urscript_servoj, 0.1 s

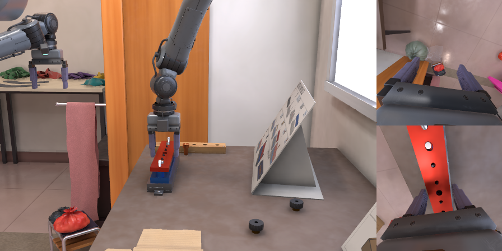R joints 23 86 -77 110 -38 -20 -70, 217 -472 74, 0 0 -100, -11 -99 0, 62. L joints 26 -13 -43 86 21 -115 24, 457 -76 249, 0 0 -100, 0 100 0, 94. Torso joints 559. Base. Camera -973 -480 466, 97 -5 -25, -5 -100 0
servoj([0.3947, 1.5091, -1.3475, 1.9247, -0.6675, -0.3438, -1.2173]) # right
rq_move(87) # right
servoj([0.4588, -0.2238, -0.7468, 1.4999, 0.3719, -2.0111, 0.4216]) # left
rq_move(0) # left
set_torso([0.559])
set_base([0.000, 0.000, 0.0000])

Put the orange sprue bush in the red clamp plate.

servoj([0.4094, 1.5388, -1.3302, 1.9575, -0.7003, -0.3355, -1.1993]) # right
rq_move(152) # right
set_base([0.000, 0.000, 0.0001])
